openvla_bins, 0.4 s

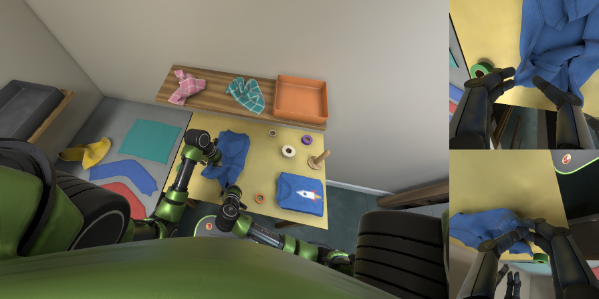R 8 201 826, -20 8 98, -61 77 -19, 0, tips 0 -1 141, 12 6 145, -12 4 143. L -74 69 838, -17 37 91, 93 37 3, 26, tips 0 21 145, 12 -22 146, -12 -22 146. Base. Camera 876, 0 -46 -89

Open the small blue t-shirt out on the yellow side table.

128 128 128 128 128 128 0 128 128 128 128 128 128 128 128 128 130 131 130 138 136 182 53 128 129 128 128 128 128 128 128 128 128 128 128
